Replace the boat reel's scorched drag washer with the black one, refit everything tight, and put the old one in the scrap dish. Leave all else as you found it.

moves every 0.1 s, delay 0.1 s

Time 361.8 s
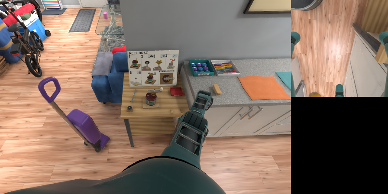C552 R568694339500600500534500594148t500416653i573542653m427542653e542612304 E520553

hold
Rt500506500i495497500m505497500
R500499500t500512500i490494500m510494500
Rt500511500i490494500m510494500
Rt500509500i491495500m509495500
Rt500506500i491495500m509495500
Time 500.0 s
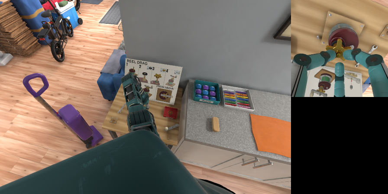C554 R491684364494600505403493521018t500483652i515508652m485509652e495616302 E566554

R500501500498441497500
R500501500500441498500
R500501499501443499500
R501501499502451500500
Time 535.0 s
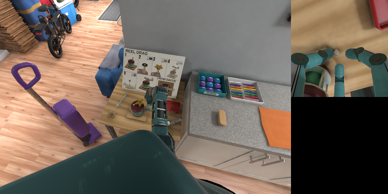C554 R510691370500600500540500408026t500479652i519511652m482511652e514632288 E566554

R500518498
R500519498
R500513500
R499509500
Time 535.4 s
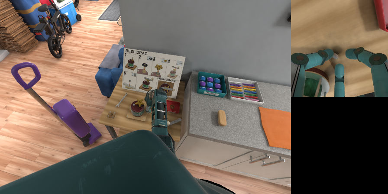C554 R510697369500600500540500408026t500478652i519511652m482511652e514632288 E566554

R499508500
R500505500
R500502500
hold
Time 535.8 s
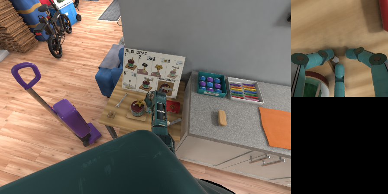C554 R510699370500600500540500408026t500479652i519511652m482511652e514632288 E566554

hold
Rt500504500i496498500m503498500
hold
Rt500504500m503498500
Rt500504500i496498500m504498500
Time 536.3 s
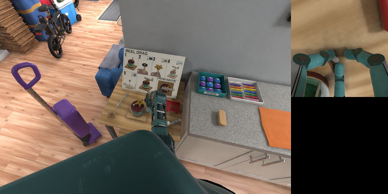C554 R510699369500600500540500408019t500482652i516509652m484509652e514632288 E566554

Rt500504500i496498500
Rt500504500i496498500m504498500
Rt500499500i496498500m499500500
Ri496498500
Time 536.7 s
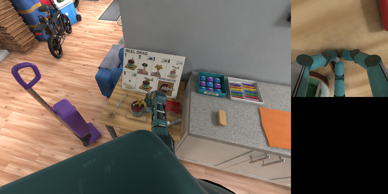C554 R510699369500600500540500408013t500485653i512507652m486508653e514632288 E566554

Ri496498500
Ri496498500
Ri496498500
Ri496498500
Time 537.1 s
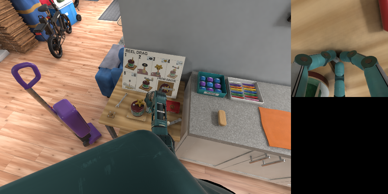C554 R510699369500600500540500408012t500484652i508505652m485509652e514632288 E566554

Rt500502499i498499499m502499499
Rt500505498i496497497m506497497
hold
Rm505497498
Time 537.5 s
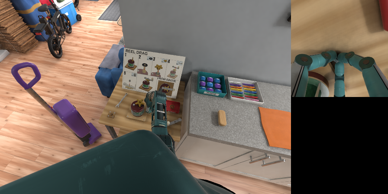C554 R510699369500600500540500408006t500486651i504502651m487508651e514632288 E566554

hold
hold
R505494499500495500500
R509489496500489500500
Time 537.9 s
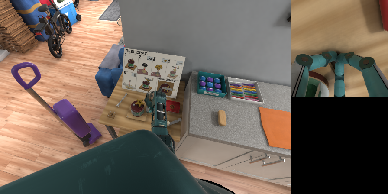C554 R510699369500600500542500409004t500487651i503502650m488507651e515632288 E566554

R509491493500481500500
R506497491500475500500
R504499491500472500500t500499502i502501503m498501502
R503500492500476500500t500502502i501500503m501499502
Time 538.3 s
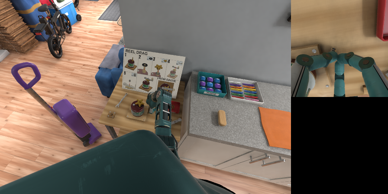C554 R513696366500600501568500427003t500487651i504502651m489506651e518632288 E566554

Ri500500502
Rt500505500m504498500
Rt500506500m505497500
R500500498500496500500t500506499
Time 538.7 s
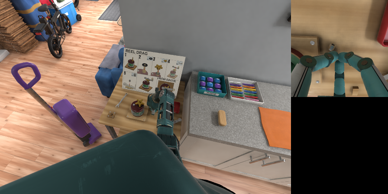C554 R513696365500600500576500435001t500490653i505503653m491505653e519632288 E566554

R502500494500483500500t500506499m505497499
R503500490499471500500t500505497i495497497m505497497
R503499489499468500500t500506497i493496496m506497496
R503499490499469500500
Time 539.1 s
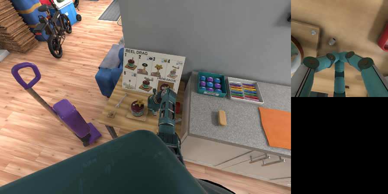C554 R514696362500600500593500463000t500492653i506503654m492504653e520630290 E566554

R504500490500471500500
R503500490500472501500
R503502490499474501500i494497496
R502504493499479500500t500505497
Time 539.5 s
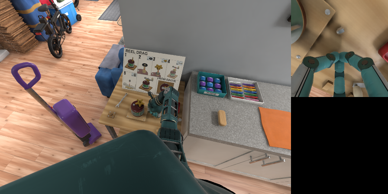C554 R516697358500600500600500502000t500492653i505503653m492504653e522627294 E566554

R502507496500488500500
R501508498
Ri495497497
R500501500t500504498
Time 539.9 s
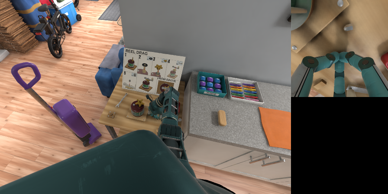C554 R516699357500600500599500513000t500492653i506503653m493504653e523625296 E566554

Rt500506497i493496496m506496496
hold
R500498500499502499500m506497497
R500489501499511499500t500500499i499500498m501499499
R498482503500520500500t500492500i507504500m494504500
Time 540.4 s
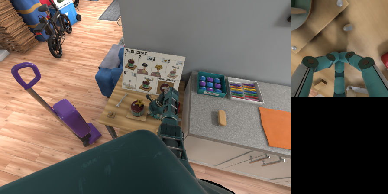C554 R516699356500600500599500512000t500492653i506503653m493504652e523625295 E566554

R497484507500528500500t500488500i512507500m490506500
R496491511500532500500
R495496513500534500500
R495497514500534500500
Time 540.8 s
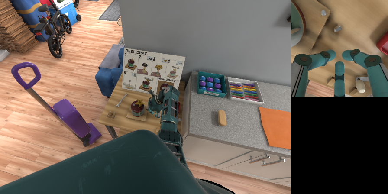C554 R515693359500600499597499477019t500481653i515508653m485509652e521629291 E566554

R495497514500534500500
R495497513501534500500
R495497513501534500500
R494499512500533500500
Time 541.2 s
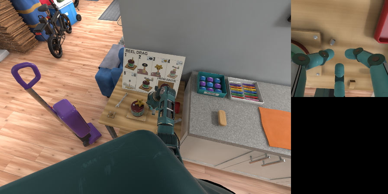C554 R513692365500600499575499434024t500480653i518510653m483510652e518632288 E566554

R492505509500531500500
R491512505501525500500
R494516501501515500500
R498515500
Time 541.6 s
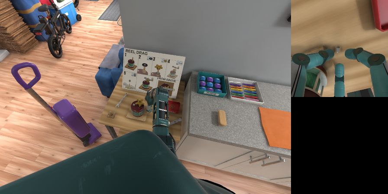C554 R510695369499600499538500408024t500480653i518510653m482510652e514633287 E566554

R500513500500501499500
R500509500
R500504500500500500500
hold
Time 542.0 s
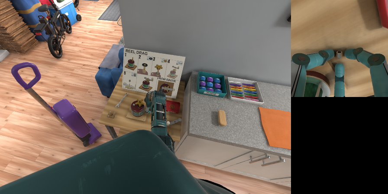C554 R510699369500600499536499407024t500480653i518510653m482510652e514633287 E566554

hold
R499502499t500504500i496498500m503498500
Rt500505500i495497500m504498500
Rt500505500m504498500
Rt500505500i495497500m504497500
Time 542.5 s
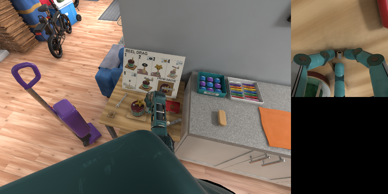C554 R510699369500600500536500407017t500484653i515508653m485509653e514633287 E566554

Rt500505500i495497500m504497500
Rt500505500i495497500m505497500
Rt500501500i499500500m505497500
Rt500500499m505497500
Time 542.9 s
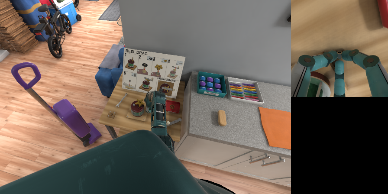C554 R510699369500600500536500407009t500487653i511507653m489506653e514633287 E566554

R499502498m505497500
R499501498t500503499i497498499m502499499
R500500499t500506498i494496497m503498497
R501498500m502499498
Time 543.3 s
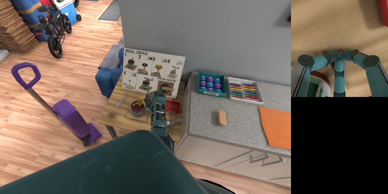C554 R509699369500600500536500407005t500488653i511507653m494504653e514633287 E566554

R501495500
R501493500
R501492499t500502499m502499499
hold
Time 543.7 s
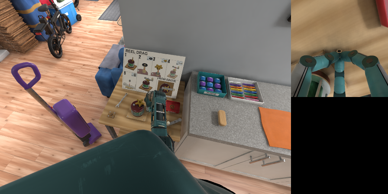C554 R510697368500600499536500407002t500490652i509505652m494503652e514633287 E566554

R501498500
hold
hold
R501500498500493499500
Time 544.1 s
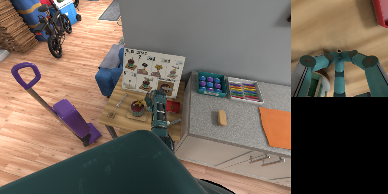C554 R510696368500600499536500407002t500490652i509505652m494503651e514633287 E566554

R503500496501486499500
R504500496501482499500
R505501496500480499500
R506500496500479499500
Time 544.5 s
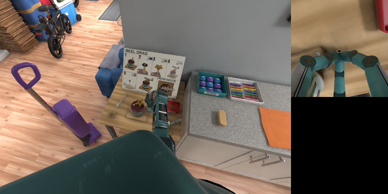C554 R511696367501600500553500415002t500490652i509505652m494503651e516633287 E566554

R506501495500477499500
R506500495500476499500
R506500495500476499500
R507500495501475499500
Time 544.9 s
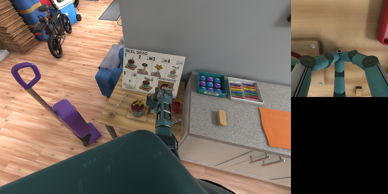C554 R513697365503600501575499434002t500490652i509505652m494503651e518632288 E566554

R507500495501475499500
R507500496501475499500
R507500496501475498500
R507500495502476499500
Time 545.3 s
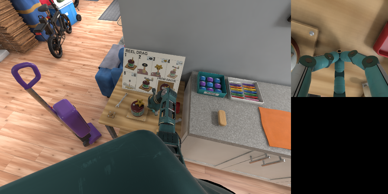C554 R516697364504600504595498468002t500490652i509505652m494503651e521629291 E566554

R507499495503477500500
R507500496505477501500
R507500496506478501500
R507500495508479501500
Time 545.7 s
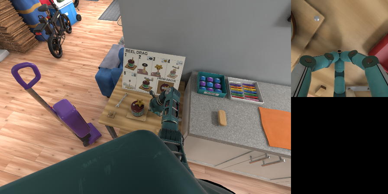C554 R519696362502600510600498497002t500490652i509505652m494503651e523628292 E566554

R506499495509479501500
R506500495510479500500
R505499497508483500500t500504501i497498501m502499501
hold
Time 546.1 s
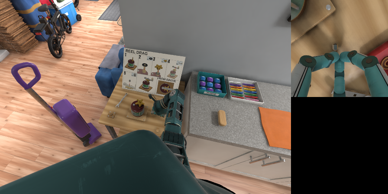C554 R522696360495597524595497530001t500490652i508505652m494503652e525631289 E566554

R501500500501498500500t500504500
Rt500504498i496498498m504498498
Rt500506497i493496496m507496496
R500500500500500500500
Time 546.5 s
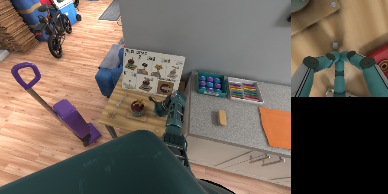C554 R522696360494597525594497534000t500492653i507504653m494503653e526631288 E566554

R502499498503493498500
R504499496508484494500
R505499494510480490500
R504499494509481488500
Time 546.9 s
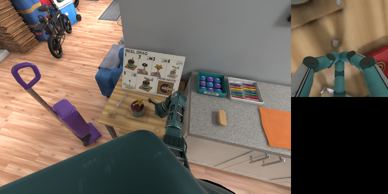C554 R523696359495595531588489546000t500492653i507504653m494503653e525632287 E566554

R503498495508483486500i494497497
R503498495508484484500
R502499494507484483500m506497497
R502499494507485482500
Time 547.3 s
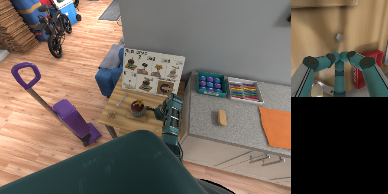C554 R525695357506590544567464565000t500492653i507504653m494503653e520638279 E566554

R501498494506485482500t500505498
R501498493505485482500
R501497493503485482500t500504497
R501498491502485481500i495497497
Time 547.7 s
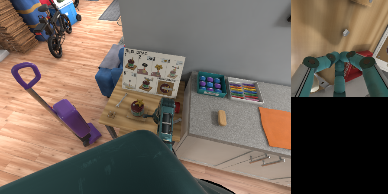C554 R526694355516584552544447572000t500492653i507504653m494503653e517641273 E566554

R501497490500485480500m505497497
R501497489500486480500
R500497489500486481500
R499499488500486481500m505497497
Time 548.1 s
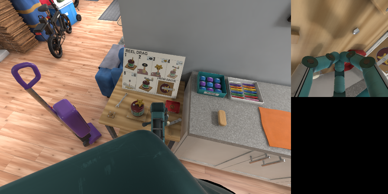C554 R527693351527577558512438577000t500492653i507504653m494503653e513643267 E566554

R498499488500486481500
R497499487501486482500
R495500486503485483500
R494501484505485483500
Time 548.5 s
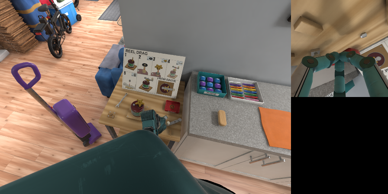C554 R526692346533569565480438576000t500492653i507504653m494503653e510646258 E566554

R493502482507484482500t500504498
R493502481510485482500
R492504481511486483500
R492505481512487483500i496498497m504497497
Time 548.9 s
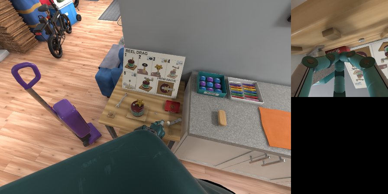C554 R523693339532549581446440559000t500492653i507504653m494503653e512648239 E566554

R492505481513488483500
R492505482513489483500
R492505483512490484500
R493505485512492486500
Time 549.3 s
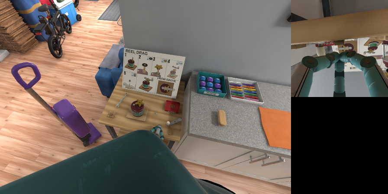C554 R519694332528527592424447538000t500492653i507504652m494503653e516648229 E566554

R495503490508495491500
R497501496504498496500
R499500500501499499500t500503498
hold
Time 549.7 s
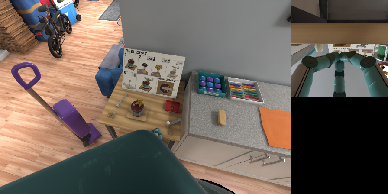C554 R518694329525517595419451530000t500492653i507504652m494503653e518648228 E566554

hold
R502499505496500501500
R503497511492500502500t500501498i498499498m501499498
R503495517489500502500t500494500i505503500m494503500
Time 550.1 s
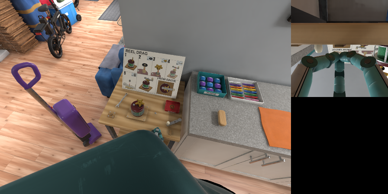C554 R518694332524522594419451532000t500491652i507504652m494504652e517648228 E566554

R503495519487499502500t500487500i511506500m487507500
R504495522484499503500t500487501i511507501m487508501
R504494523483499504500
R503493524481498504500t500497500m496502500
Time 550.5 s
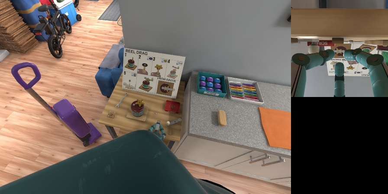C554 R519693339522540589420455540024t500479652i517510652m483510652e514648232 E566554

R503493525479498504500i501500500
R503492526478498504500t500501500
R503492525478498504500m501500500
R502491523477498504500t500501500
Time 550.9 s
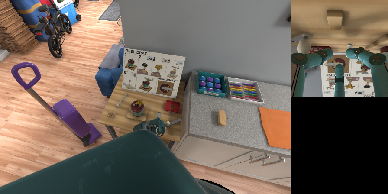C554 R520690348517565574421464550027t500478652i519511653m481511652e510648247 E566554

R501491521477499504500t500501500
R500490520477499504500t500501500i499499500m501499500
R500490518477498505500
R499490516478498505500
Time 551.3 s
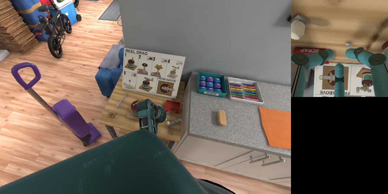C554 R520687356511586550422477558026t500479652i518511653m482511652e508642270 E566554

R499490514478498504500
R498491512480498504500
R498491509482499504500
R498492507484499503500
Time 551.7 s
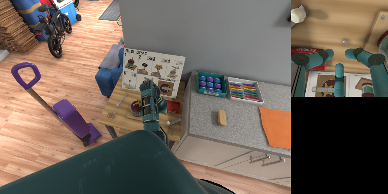C554 R519684361504598520421491561025t500479652i518510653m482510652e508627294 E566554

R498492506485499503500
R498494505488499502500
R498495503490499502500
R499497501
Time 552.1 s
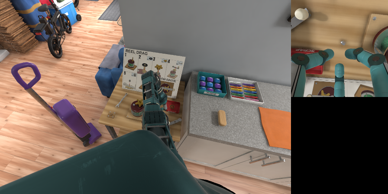C554 R519681363501600503420499560025t500479652i518510653m482510652e508616305 E566554

hold
R500500499
hold
hold
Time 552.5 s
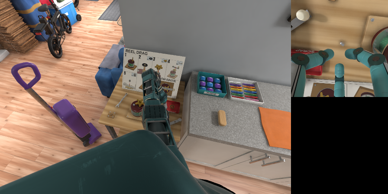C554 R518681363500600500420500560025t500479652i518510653m482510652e508611308 E566554

R500505500e500503501
R500513500e500510501
R500521500e500515502
R500524500e500517502
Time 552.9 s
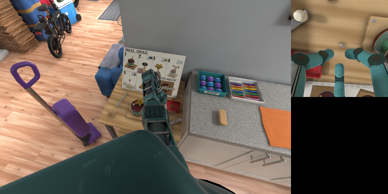C554 R518682363500600500420500560025t500479652i518510653m482510652e508611309 E566554

R500522500e500517502
R500519500e500518501
R500517500e500519501
R500515500e500520500
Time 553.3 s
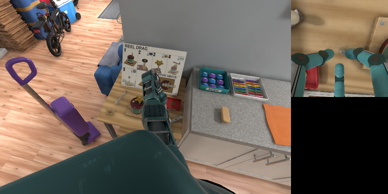C554 R518683363500600500420500560025t500479652i518510653m482510652e508609309 E566554

Re500519499
hold
hold
hold
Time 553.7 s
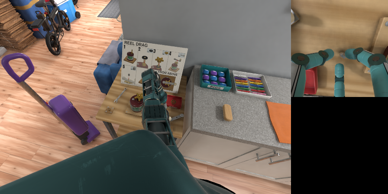C554 R518681363500600500420500560025t500479652i518510653m482510652e508611308 E566554

hold
R500504499500504500500
R499506498500507500500
R499506499500507500500
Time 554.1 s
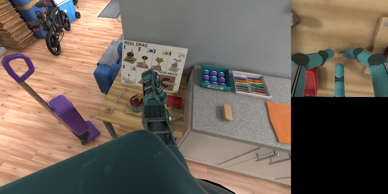C554 R518682362501600500423500564025t500479652i518510653m482510652e508610309 E566554

R499505499500505500500
R500504500500503500500
R500504499
R500502500
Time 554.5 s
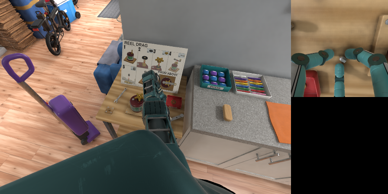C554 R518684362501600500426500568024t500479652i518510653m482510652e508607311 E566554

hold
hold
Rt500503500i498499500m502499500
Rt500505500i496498500m504498500
hold
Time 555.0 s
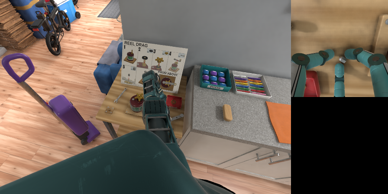C554 R518684362500600500426500568021t500482652i516509652m484509652e508607311 E566554

Rt500505500i496498500m504498500
Rt500505500i496498500m504498500
Rt500505500i496498500m504498500
Rt500505500i496498500m504498500
